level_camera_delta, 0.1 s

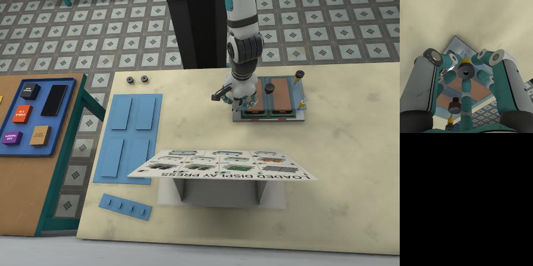R 73 656 401, 0 100 0, 29 0 96, 38, tips 0 -27 147, 26 -8 146, 16 22 147, -16 22 147, -26 -8 147. Base. Camera 739, -9 92 39, 100 10 0

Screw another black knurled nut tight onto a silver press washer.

R500500500500500500500t500501500i500499500m500500500r500500500l500500500 B500500500
